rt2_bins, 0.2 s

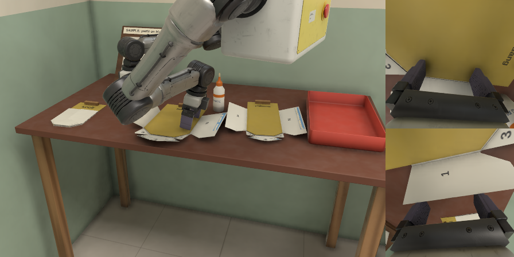R 511 -10 81, 1 0 -100, -26 97 0, 94. L 307 -65 18, 20 5 -98, 26 -97 0, 94. Base. Camera -292 878 516, 48 -77 -43, -85 -53 0

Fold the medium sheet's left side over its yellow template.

0 101 120 127 127 133 128 1 128 128 128 128 128 128 0 128 128 128
